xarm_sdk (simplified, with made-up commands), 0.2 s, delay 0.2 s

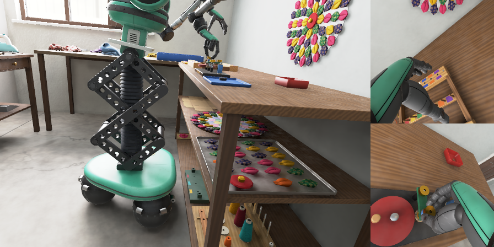R 377 70 895, 0 0 -100, 84 -54 -1, 16, tips 22 32 124, 23 63 125, 6 62 124, -10 43 56, -22 42 51. L 469 393 1050, 0 0 -100, -100 0 0, 96, tips 15 12 123, 21 -106 124, 4 -106 125, -13 -107 122, -28 -104 102. Base. Camera 119 -1169 916, 12 94 -31, 99 -10 9
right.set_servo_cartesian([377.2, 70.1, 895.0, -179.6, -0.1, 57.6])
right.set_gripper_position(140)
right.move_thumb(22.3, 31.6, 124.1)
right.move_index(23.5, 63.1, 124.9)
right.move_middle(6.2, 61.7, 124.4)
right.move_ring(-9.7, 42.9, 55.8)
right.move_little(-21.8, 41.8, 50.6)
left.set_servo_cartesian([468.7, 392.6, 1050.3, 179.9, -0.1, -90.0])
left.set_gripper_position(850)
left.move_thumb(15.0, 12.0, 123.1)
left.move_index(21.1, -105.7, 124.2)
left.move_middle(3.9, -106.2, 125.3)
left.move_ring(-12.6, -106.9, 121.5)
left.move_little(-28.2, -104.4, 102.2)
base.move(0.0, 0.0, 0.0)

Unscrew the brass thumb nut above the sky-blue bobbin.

right.set_servo_cartesian([377.2, 68.1, 895.6, -179.7, -0.1, 65.7])
right.set_gripper_position(21)
right.move_thumb(8.4, 50.8, 116.7)
right.move_index(22.5, 54.4, 122.0)
right.move_middle(6.5, 55.5, 122.1)
right.move_ring(-10.2, 43.5, 55.2)
right.move_little(-21.4, 41.8, 50.5)
left.set_servo_cartesian([468.1, 391.9, 1050.9, 180.0, 0.0, -90.0])
base.move(-0.1, -0.1, 0.0)
